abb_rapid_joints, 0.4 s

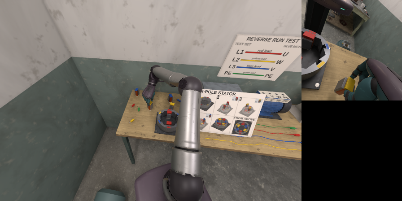R joints 25 63 39 54 -8 97 -131, 586 -16 112, 0 0 -100, -72 69 0, 14, tips 15 26 124, 15 67 125, 7 43 65, -10 41 58, -22 41 52. Torso joints 648. Camera 22 132 735, 67 -18 -72, -26 -97 0
MoveAbsJ [24.6,62.9,39.3,54.1,-7.8,96.8,-130.9], vmax, fine, tool0;
g_MoveTo 14.5;
Set_thumb [15.2,25.7,124.1];
Set_index [15.2,67.1,125.4];
Set_middle [6.8,43.3,65.0];
Set_ring [-9.9,40.6,57.6];
Set_little [-21.6,40.5,52.4];
Set_torso [647.9];

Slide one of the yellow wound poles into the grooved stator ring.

MoveAbsJ [39.2,46.1,39.3,73.9,9.4,75.4,-104.7], vmax, fine, tool0;
g_MoveTo 0.4;
Set_thumb [16.8,42.7,119.4];
Set_index [17.8,49.2,119.8];
Set_middle [6.8,44.3,63.4];
Set_ring [-9.8,42.2,56.1];
Set_little [-21.4,40.9,51.6];
